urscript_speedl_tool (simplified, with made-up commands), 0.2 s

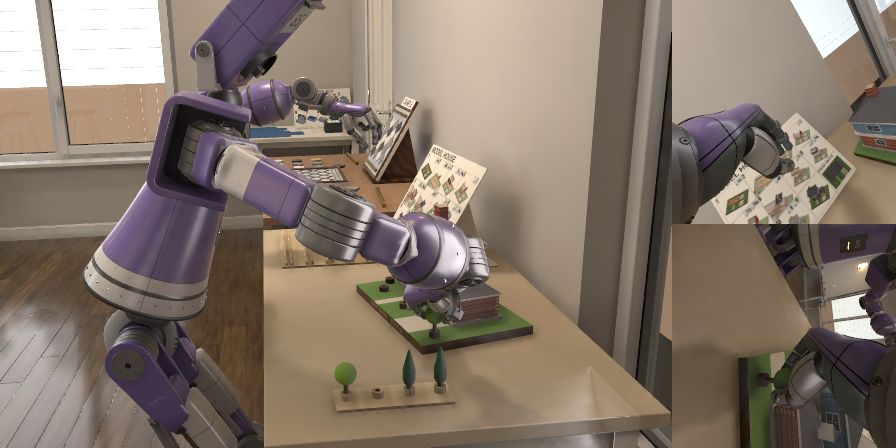R 177 534 1222, 32 78 54, -86 0 52, 18, tips 15 23 124, 15 67 125, 6 45 62, -11 43 56. L 82 274 1785, 41 91 -10, -88 42 22, 12, tips 14 -33 124, 23 -61 125, 6 -61 125, -10 -40 66. Base. Camera 592, -1 27 96, 100 2 0

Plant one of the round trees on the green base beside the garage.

right: speedl(in_tool([0.000, 0.000, 0.000, 0.00, 0.00, 0.00]), a=5)
right: rq_move(202)
right: set_thumb([0.000, -0.026, 0.000])
right: set_index([0.000, 0.020, 0.000])
right: set_middle([0.000, 0.000, 0.000])
right: set_ring([0.000, 0.000, 0.000])
left: speedl(in_tool([0.000, 0.000, 0.000, 0.00, 0.00, 0.00]), a=5)
left: rq_move(222)
left: set_thumb([0.000, 0.000, 0.000])
left: set_index([0.000, 0.000, 0.000])
left: set_middle([0.000, 0.000, 0.000])
left: set_ring([0.000, 0.000, 0.000])
set_base([0.000, 0.000, 0.00])
